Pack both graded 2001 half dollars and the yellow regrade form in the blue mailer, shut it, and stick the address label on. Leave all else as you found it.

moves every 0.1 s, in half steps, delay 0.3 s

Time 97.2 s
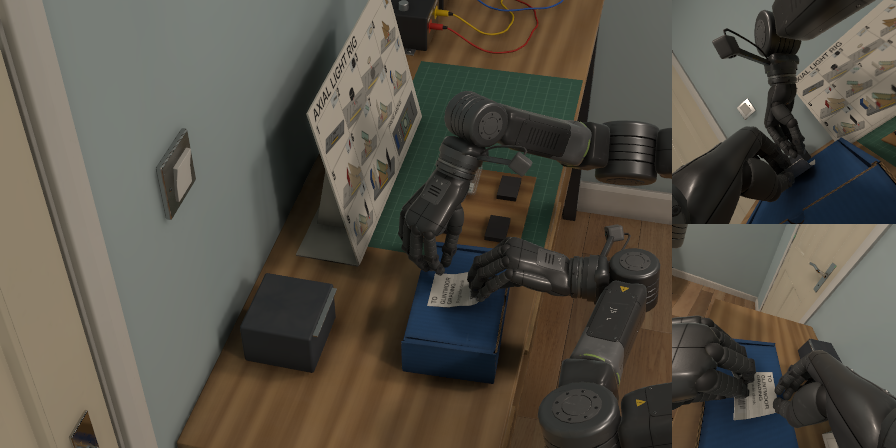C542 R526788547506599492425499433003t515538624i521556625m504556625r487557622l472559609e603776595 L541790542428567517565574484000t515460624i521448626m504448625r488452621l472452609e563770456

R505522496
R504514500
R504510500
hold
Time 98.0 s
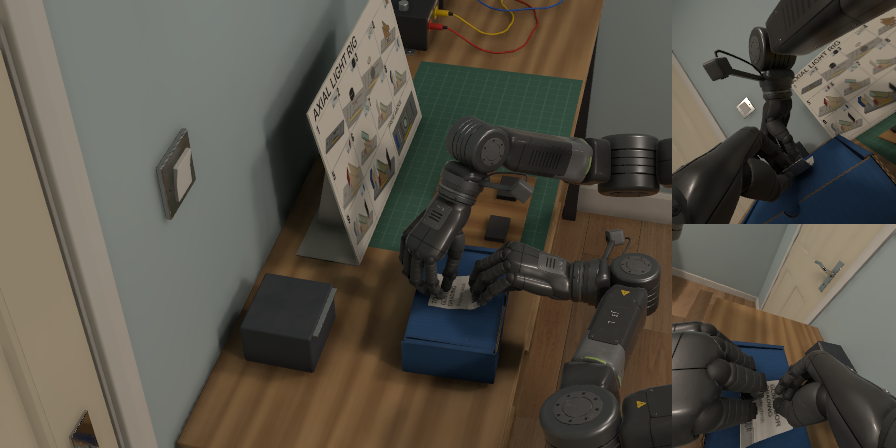C542 R526794544506600492426499433003t515538624i521556625m504555624r487557622l472559609e604779593 L541791542428567517565574483000t515460624i521448626m504448625r488452621l472452609e563771456

Rt499496501i500502501m500501502 L503496499t499500500i500501500m500501500
Lt500501500i500499500m500499500r500499500l500499500
Rt500495502 Lt500502500i500498500m500498500r500498500l500498500
Rm500502503 Lt500502500i500497500m500497500r500497500l500497500
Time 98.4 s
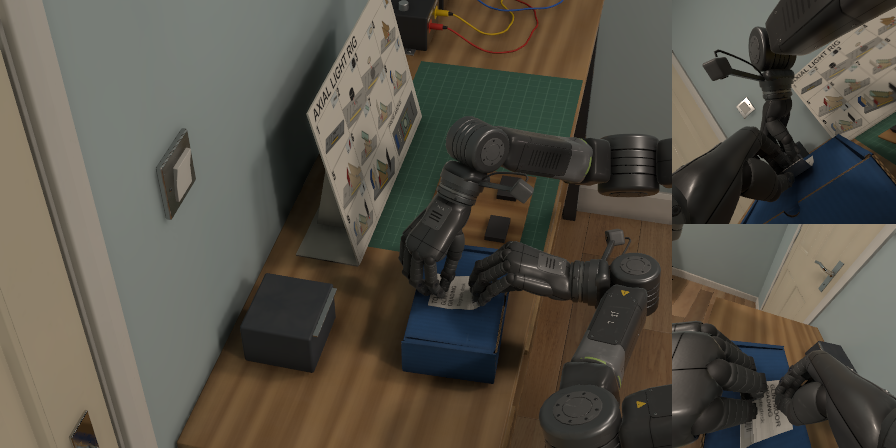C542 R526794544505600492426499433000t515543622i521555625m504555623r487556622l472559609e604779593 L541791542428567517565574483000t515460624i521448626m504448625r488452621l472452609e563771456

R503498499500500500500 Lt500503500i500496500m500496500r500496500l500496500
Rm499503503 Lt500508500i500492500m500492500r500492500l500492500
Lt500509500r500492499l500490500
Lt500509500r500491500
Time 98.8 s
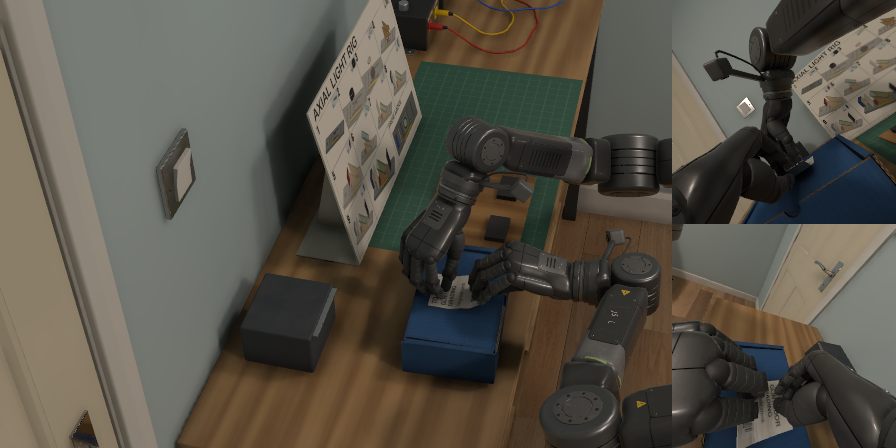C542 R526793544505600492426498433002t515538624i521556626m504554625r487556622l472559609e604779593 L541791542428567517565574484003t515463624i521445626m504445625r488449621l472449609e563771456

Rm500504502 Ll500493500
Rm500505502
R502502501
R502508501499500497500 L505494496
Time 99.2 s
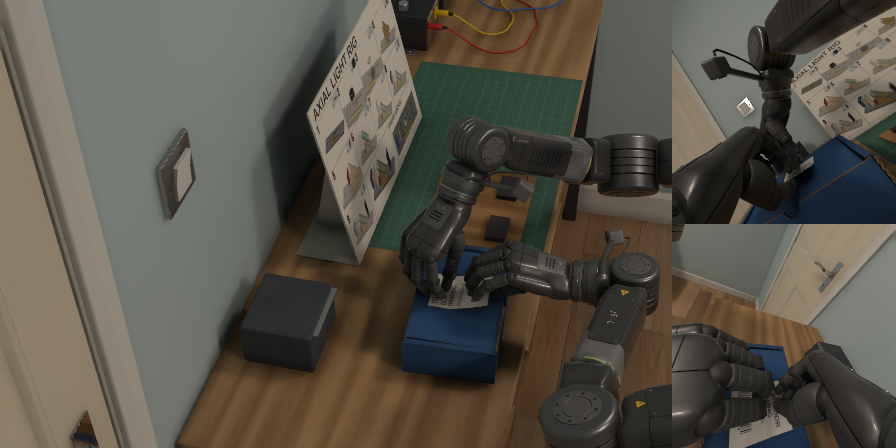C542 R526793543505600492426498433002t515538624i521556626m504554625r487556622l472559609e604779593 L541791542428567517565574484018t515472624i521438626m504438625r488439621l472438609e563771456

R502514501500500496500m500505502 L504492493t500500501
R503516502 L504492493501500498500t500496500
Rm500506503 L508494495t500495500
L517494496499500494500
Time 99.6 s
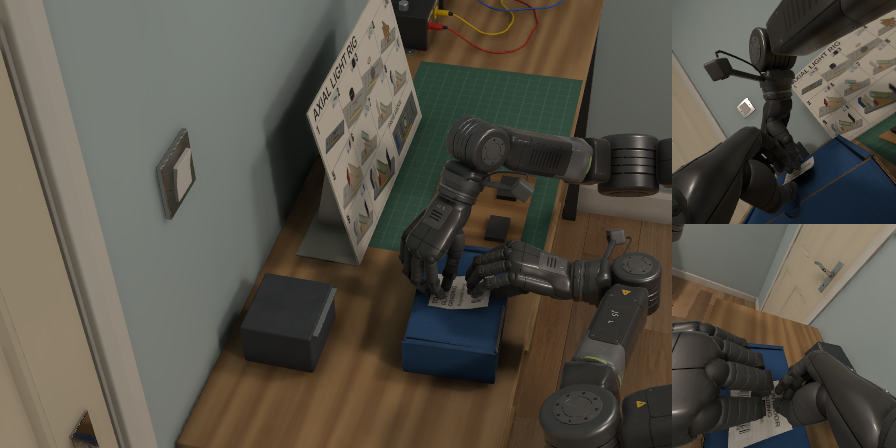C542 R526793543506599492426499433002t515538624i521556626m504554624r487556622l472559609e604779593 L542790541428567517565574484020t515473624i521438626m504438625r488438621l472436609e563771455

Rm500507504 L527492496498500492500
L531490492499500487500
Rm499507504 L529488488498500485500
Rt500499500i500500499m499508504 L514482478498500477500e496488481
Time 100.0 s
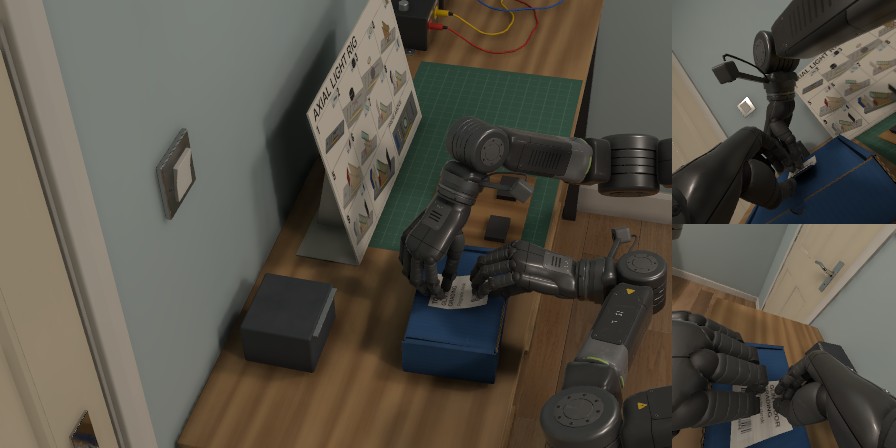C542 R526794543506600492426499433002t515538624i521556626m504554624r487556622l472559609e604779593 L544789540430569517567572483015t515469624i521438626m504438625r488438621l472436609e563771455

R504512500 L499476468499502471500e495480459
R506502502m499508505 L488470459500504467500
R513492499i500500501 L480468454499508464500
R529492495 L467464451499514464500
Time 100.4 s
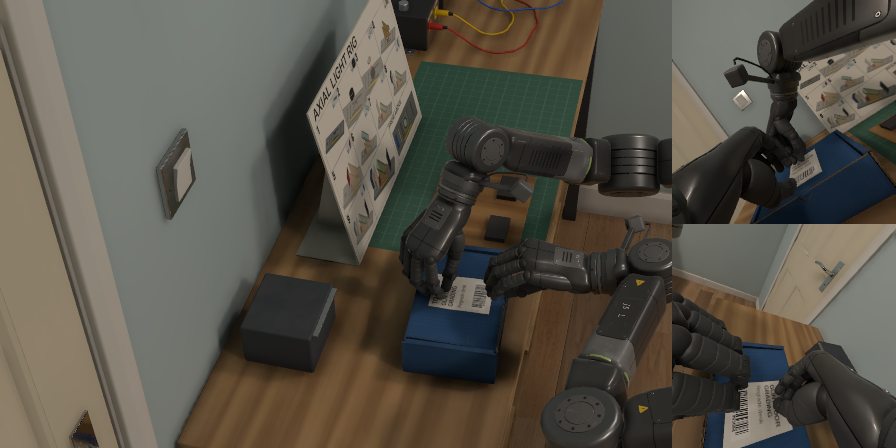C542 R526794543506600492426499433003t515538624i521556625m504555624r487556622l472559609e604779593 L548787536441579517577561482015t515468624i521438626m504438625r488438621l472436609e563769452

R545496489m500506503 L456456446500518467500
R541508491 L448452443500522469500
R529516495m501501501 L447454445501524472500e522464410
R515522498m501500500 L452462455502520478500
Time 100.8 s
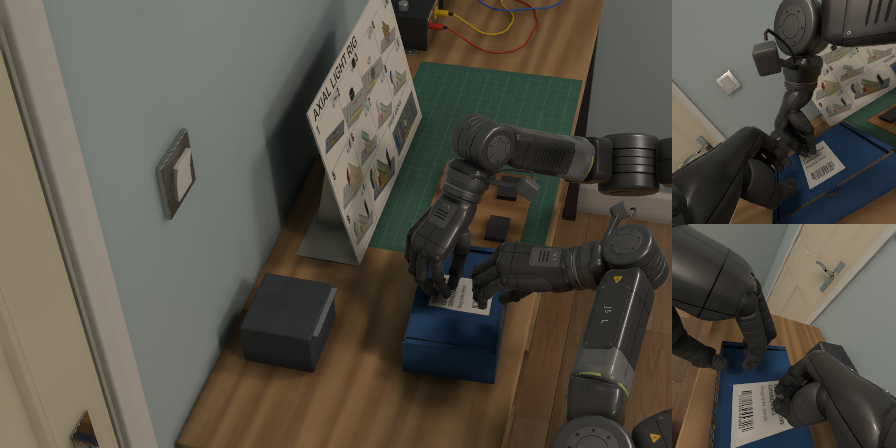C542 R531792543506599492426500433007t515537624i521556626m503561628r487556622l472559609e606781595 L542781526464591520588540475015t515468624i521438626m504438625r488438621l472436609e564764435

R509524501m501499500 L467472470502514485500
Rm500498499 L483486486502508494500
R510516504502500494500m500498500 L495494497
R515504502m500497500
